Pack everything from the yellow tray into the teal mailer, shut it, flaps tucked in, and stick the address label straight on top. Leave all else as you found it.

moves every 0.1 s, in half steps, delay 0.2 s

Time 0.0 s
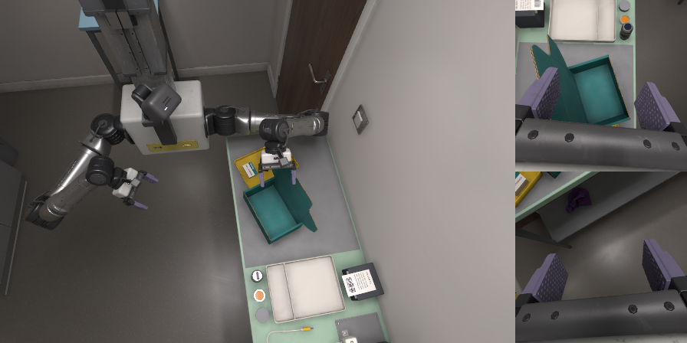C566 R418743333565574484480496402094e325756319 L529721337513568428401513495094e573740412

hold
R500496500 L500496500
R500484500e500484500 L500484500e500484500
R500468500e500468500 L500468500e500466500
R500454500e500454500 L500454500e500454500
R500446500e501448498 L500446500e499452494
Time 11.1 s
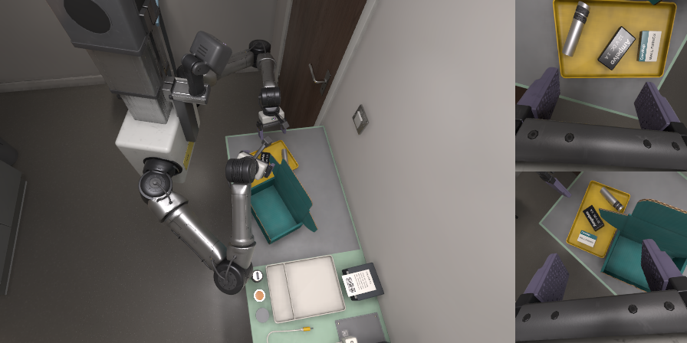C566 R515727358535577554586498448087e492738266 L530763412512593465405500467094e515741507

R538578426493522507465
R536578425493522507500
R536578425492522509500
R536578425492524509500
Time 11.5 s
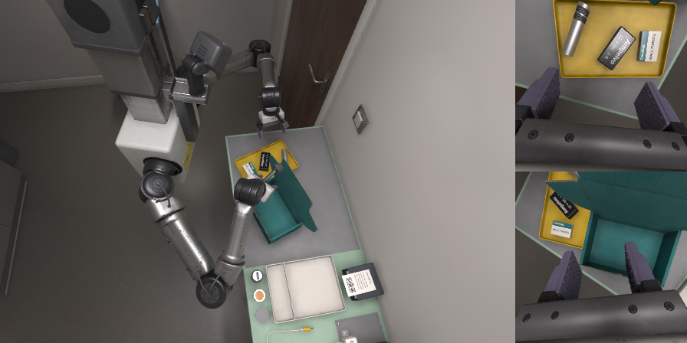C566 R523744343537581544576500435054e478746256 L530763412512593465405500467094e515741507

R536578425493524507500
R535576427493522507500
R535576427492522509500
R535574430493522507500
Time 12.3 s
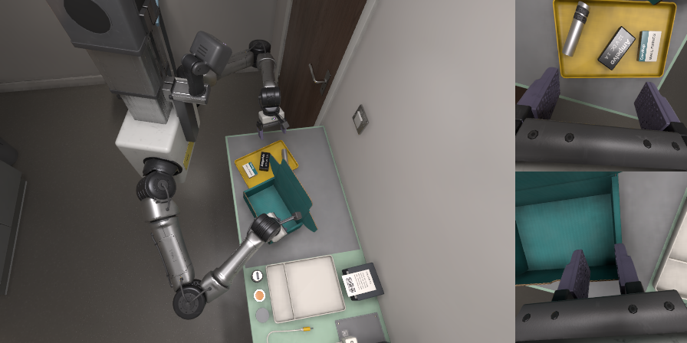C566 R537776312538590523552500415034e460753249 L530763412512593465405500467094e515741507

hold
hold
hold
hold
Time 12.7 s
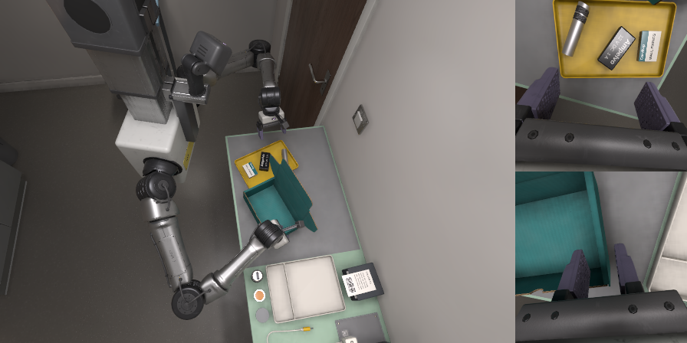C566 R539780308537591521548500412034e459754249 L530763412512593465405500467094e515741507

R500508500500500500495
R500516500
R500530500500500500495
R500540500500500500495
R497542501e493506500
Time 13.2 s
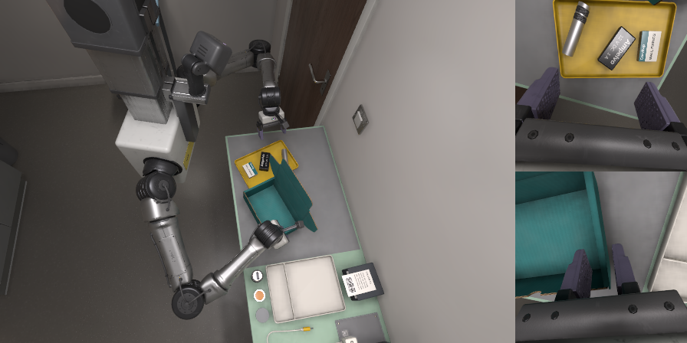C566 R539783308537590521548500412029e459755249 L530763412512593465405500467094e515741507

R497536501500500500495
R500524500
R500514500500500500495
R500506500
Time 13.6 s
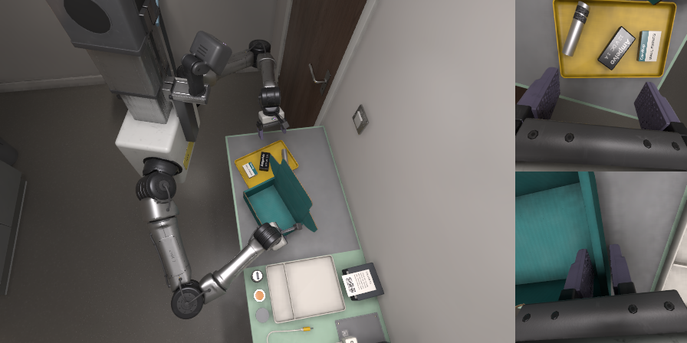C566 R539791308537591521548500412024e457756249 L530763412512593465405500467094e515741507

R501502498500500500495
hold
R500500500500500500496
hold
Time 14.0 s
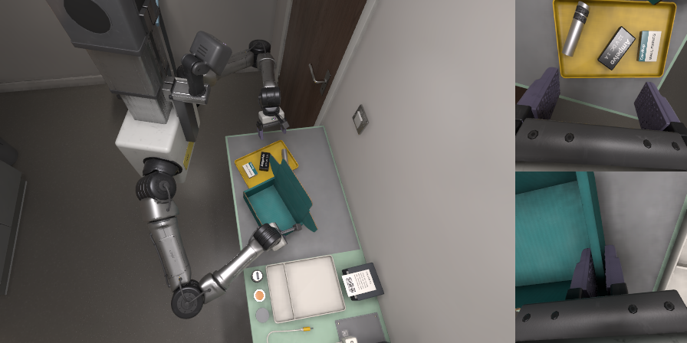C566 R539792308537591521548500412013e457757249 L530763412512593465405500467094e515741507

R500500500500500500497
hold
hold
R508500496500504500500
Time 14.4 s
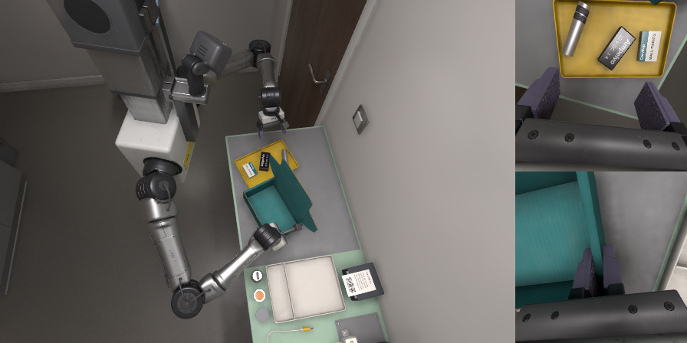C566 R539792308537591521548500412010e457757249 L530763412512593465405500467094e515741507

R518500488500508500500
R533500476500516500500
R541500468500524500500
R537500467500536500500
R522500471500542500500
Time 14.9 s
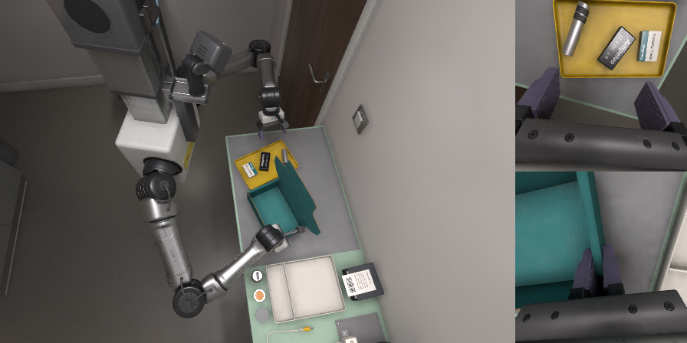C566 R543792305538591518543500410010e459758250 L530763412512593465405500467094e515741507

R500500483500542500500
R483500493500538500500
R478500500500528500500
R484500502500518500500
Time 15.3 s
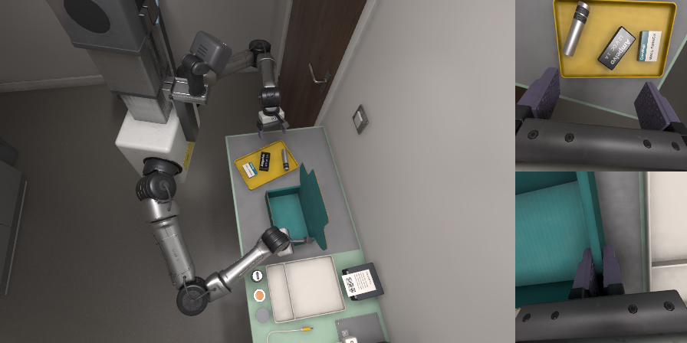C566 R548792300542591507516500401010e461759251 L530763412512593465405500467094e515741507

R492500502500508500500
hold
hold
R500500500500500500500
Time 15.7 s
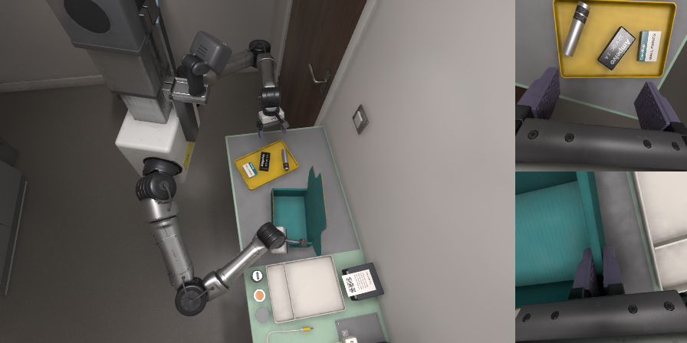C566 R544792300543591501501500400010e459759251 L530763412512593465405500467094e515741507

hold
R500500500500500500536 L500500500500500500460
L500500500500500500460
R500502500 L500500500500500500460
R500500500
R500498500 L501502498500500500466
R500490500 L508510496500502500500
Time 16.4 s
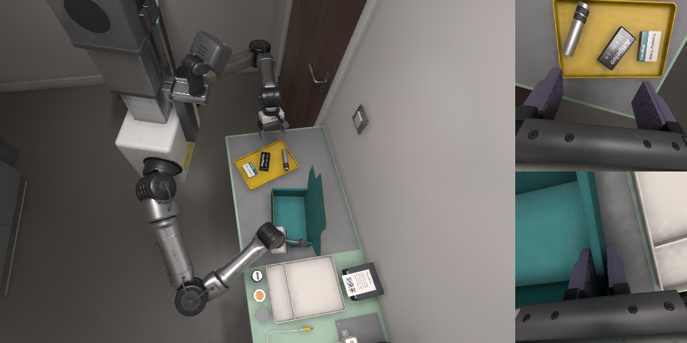C566 R544792300543591500500500400022e459759251 L530763412512593465405500467082e515741507

R500478500 L518522491500506500500
R501456498500496500500 L535540480500512500500
R504438498500492500500 L551558472500518500500
R507424493500480500500 L560570465502522501500
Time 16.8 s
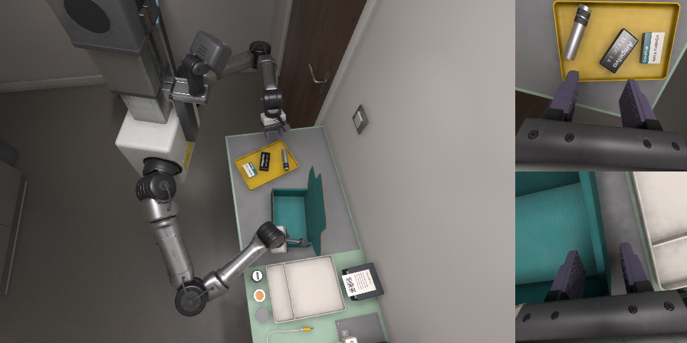C566 R544789300542591501501500400046e460759251 L533766411511593464405500470052e516742506

R511418491501468498500 L560576465502524501500
R517418482502456497500 L550574473501522498500
R522420479502450497500 L538568480501518498500
R528422473502448497500 L524548490500512500500
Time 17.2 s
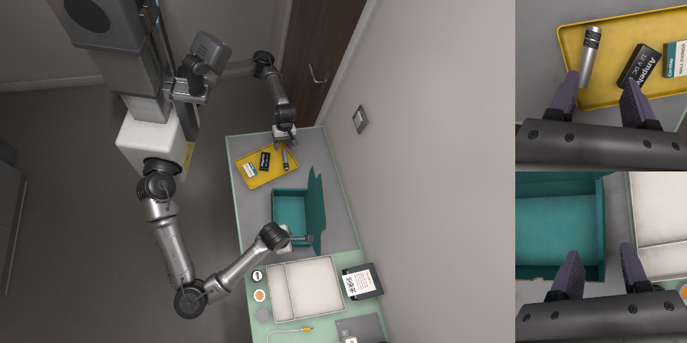C566 R546773298542590509518501402046e461753249 L545781404504593464401499486052e519749498

R532424471504448498500 L513528495500506500500
R534428468504448498500 L506510499
R535432466502448497500
R537438467501448496500
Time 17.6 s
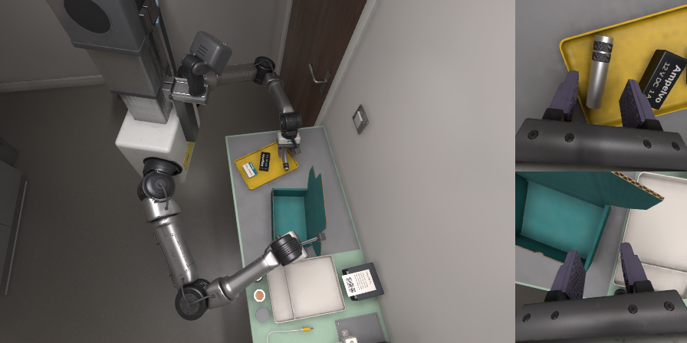C566 R551758293538589524549502413046e465746249 L549789402502593464400499493052e520754494

R538444468502446497500
R539452471502446497500 L499500502
R540460474502448497500
R536472479501448496500
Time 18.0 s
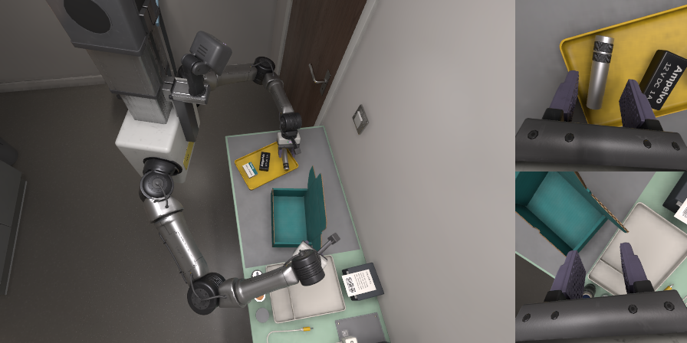C566 R560743285526588541582503443046e475741253 L550790402502593464400500493052e520754494

R533482484501448496500e554456534
R529494493502450497500e544454532 L500500500500502500500
R524500497502456497500e539454529
R517504500501466498500e531466526 L500500500
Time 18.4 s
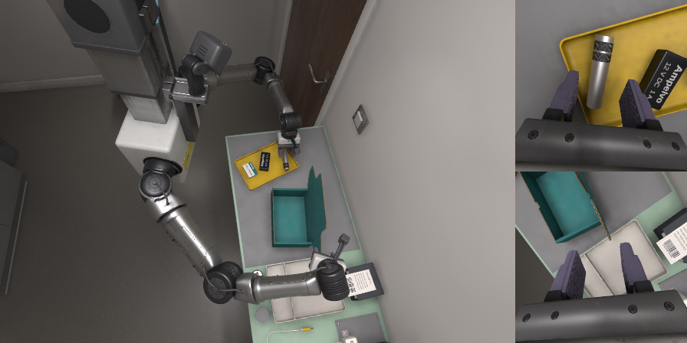C566 R567738281511586550597501478046e487734260 L549790402502593464400500493052e520754494

R510504500499478497500e520480516
Re507492504
R502502501
R500500500500500500500
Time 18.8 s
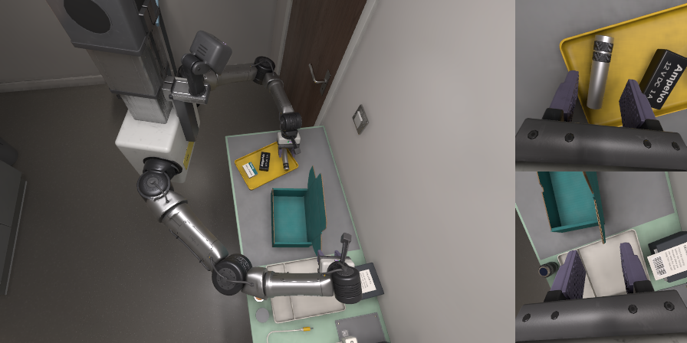C566 R571738281501585552600500499046e494726266 L550790402502593464400500494052e520754494

hold
L500502500500500500493
R500500500 L499508497
L499518497500498500500
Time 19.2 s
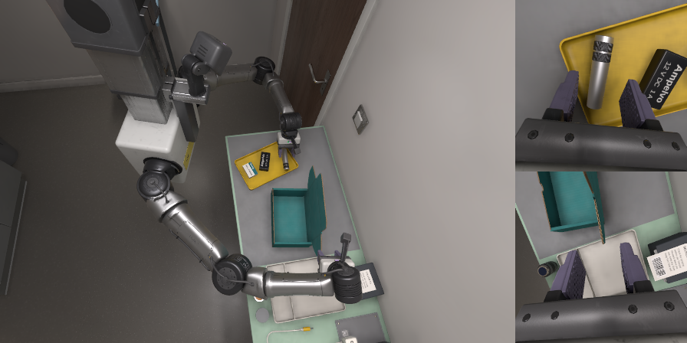C566 R571739281500586552600500500046e494726266 L549790402502593464400500494052e520755494

L499532494
L500544493500498500493
L500546493500498500493
L500540493500500500493
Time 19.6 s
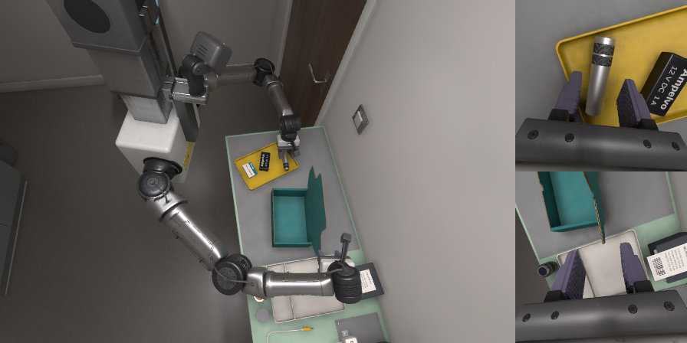C566 R571739281501586552600500500046e494726266 L549793401502593464400500493045e520756494

L499526494500500500493
L499514497500500500493
L500508500500500500493
L500504500500500500493
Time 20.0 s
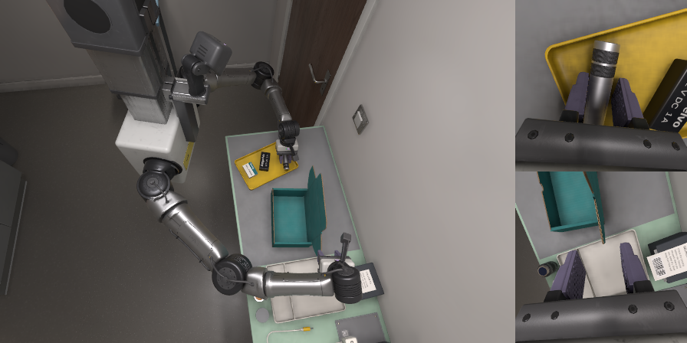C566 R571739281501586552600500500046e494726266 L549802399502593464400500493028e519760492

L500502500
hold
L500500500500500500493
L500490500500500500504
L500474500
L500448500
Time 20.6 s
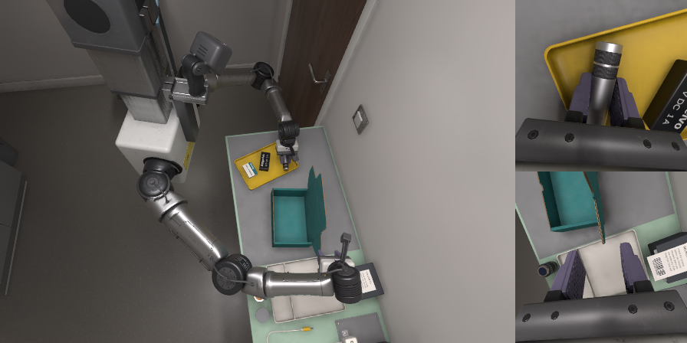C566 R571739281501586552600500500046e494726266 L549802399502593464400500493026e519761492

L500432500
L502440501
L500460500
L500480500
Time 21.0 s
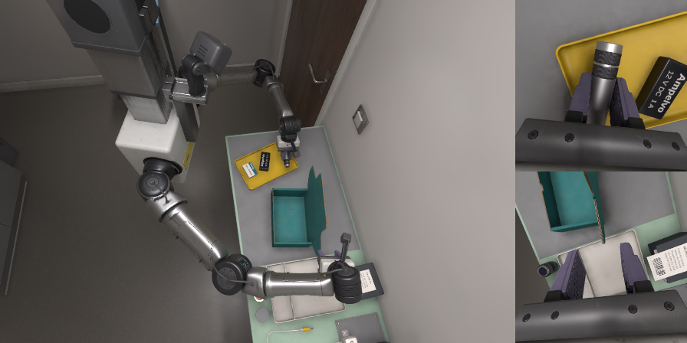C566 R571739281501586552600500500046e494726266 L549793399502593464400500493026e520757493

hold
hold
hold
L500494486500496500500
L500488468500492500500
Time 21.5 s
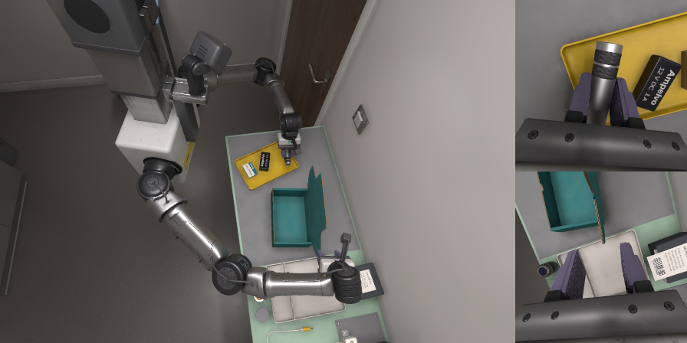C566 R571739281501586552600500500046e494726266 L549787399502593464400500493026e521754493

L497478440500486500500
L496472417500482500500e535490427
L495468400501478498500e539486410
L494468395501474498500e536486401
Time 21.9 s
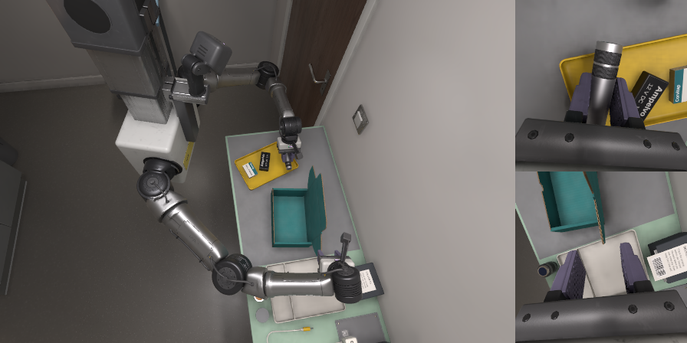C566 R571739281500586552600500500046e494726266 L549784391505593464401499485026e524754487

L492472393500474500500
L492476393498474499500
L494480392498472499500
L495486393500472500500
